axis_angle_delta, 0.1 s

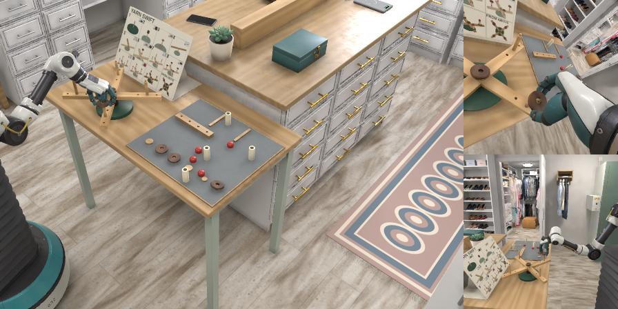R 488 -362 948, 1 0 -100, 51 -86 1, 45, tips 16 16 124, 24 76 126, 6 76 125, -10 43 56, -22 42 51. Base. Camera -625 -1480 2088, 65 32 -69, 46 -89 2

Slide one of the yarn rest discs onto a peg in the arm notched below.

position: 0.0 0.0 -2.7; gripper: 3.0; thumb: 0.1 1.7 -0.3; index: -0.1 -0.9 -0.1; middle: 0.0 -0.8 -0.2; ring: 0.0 0.0 0.0; little: 0.0 0.0 0.1
base: 0.0 0.0 0.0
